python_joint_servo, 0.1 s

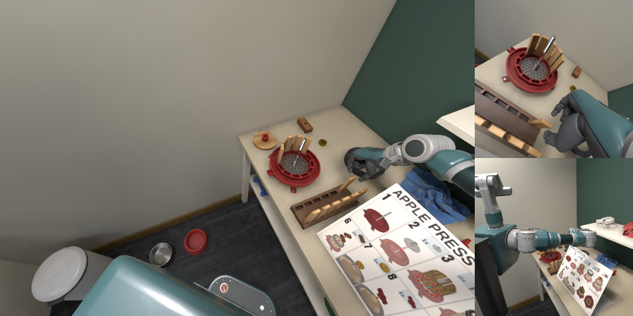R joints 75 52 -89 81 91 -52 -18, 601 -228 141, -12 -12 -99, 70 69 -17, 18, tips 15 24 124, 15 70 126, 6 44 74, -10 40 66, -22 39 59. Torso joints 779. Base. Camera 123 23 692, 55 24 -80, 39 -92 0
arm.servo_j([1.316, 0.911, -1.562, 1.416, 1.592, -0.899, -0.322])
arm.gripper.move(0.018)
arm.move_thumb(0.015, 0.024, 0.124)
arm.move_index(0.015, 0.070, 0.126)
arm.move_middle(0.006, 0.044, 0.074)
arm.move_ring(-0.010, 0.040, 0.066)
arm.move_little(-0.022, 0.039, 0.059)
torso.move(0.779)
base.move(0.000, 0.000, 0.000)

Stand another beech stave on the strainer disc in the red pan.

arm.servo_j([1.316, 0.911, -1.559, 1.413, 1.598, -0.907, -0.340])
arm.move_index(0.015, 0.068, 0.126)
arm.move_middle(0.006, 0.044, 0.075)
arm.move_little(-0.021, 0.039, 0.059)
